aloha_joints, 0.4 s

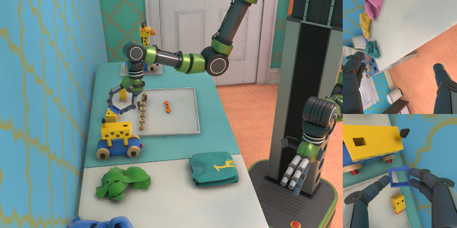R joints 36 17 95 16 -109 20, 565 -535 162, 55 -35 -75, 37 -70 60, 35, tips 0 -27 145, 12 26 146, -12 26 146. L joints 0 6 112 0 -109 0, 600 221 178, 75 0 -66, -66 0 -75, 126, tips 0 75 145, 12 -74 147, -12 -74 147. Torso joints 622. Base. Camera 1478 479 1029, -65 -52 -56, -61 79 -4
[0.002, 0.103, 1.948, 0.000, -1.903, -0.003, 1.00, 0.000, 0.075, 0.145, 0.012, -0.074, 0.147, -0.012, -0.074, 0.147, 0.635, 0.303, 1.664, 0.277, -1.909, 0.341, 0.28, 0.000, -0.027, 0.145, 0.012, 0.026, 0.146, -0.012, 0.026, 0.146, 0.622, 0.000, 0.000, 0.000]

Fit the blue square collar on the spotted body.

[0.002, 0.103, 1.948, 0.000, -1.903, -0.003, 1.00, 0.000, 0.075, 0.145, 0.012, -0.074, 0.147, -0.012, -0.074, 0.147, 0.645, 0.340, 1.635, 0.494, -1.923, 0.692, 0.16, 0.000, -0.019, 0.143, 0.012, 0.019, 0.145, -0.012, 0.019, 0.145, 0.622, 0.000, 0.000, 0.000]
